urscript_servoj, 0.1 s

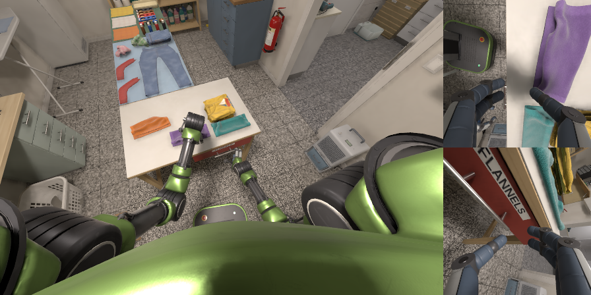R joints -15 -17 92 0 -50 35, 490 -166 783, 87 -15 -47, 40 -35 85, 33, tips 0 -26 145, 12 25 147, -12 25 147. L joints -23 12 100 -20 -78 -149, 554 58 942, -3 0 -100, 99 17 -3, 41, tips 0 29 145, 12 -28 147, -12 -28 147. Torso joints 698. Base. Head -9 63. Camera 95 -10 1683, 45 -7 -89, -15 -99 0
servoj([-0.2561, -0.2917, 1.6112, 0.0022, -0.8764, 0.6027]) # right
rq_move(187) # right
set_thumb([0.000, -0.026, 0.145]) # right
set_index([0.012, 0.025, 0.147]) # right
set_middle([-0.012, 0.025, 0.147]) # right
servoj([-0.4027, 0.2021, 1.7367, -0.3533, -1.3691, -2.6042]) # left
rq_move(173) # left
set_thumb([0.000, 0.029, 0.145]) # left
set_index([0.012, -0.028, 0.147]) # left
set_middle([-0.012, -0.028, 0.147]) # left
set_torso([0.698])
set_base([0.000, 0.000, 0.0000])
set_head([-0.1518, 1.0997])

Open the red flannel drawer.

servoj([-0.2654, -0.2898, 1.5710, -0.0050, -0.8543, 0.4328]) # right
set_index([0.012, -0.029, 0.146]) # left
set_middle([-0.012, -0.028, 0.146]) # left
set_base([0.000, 0.000, -0.0002])
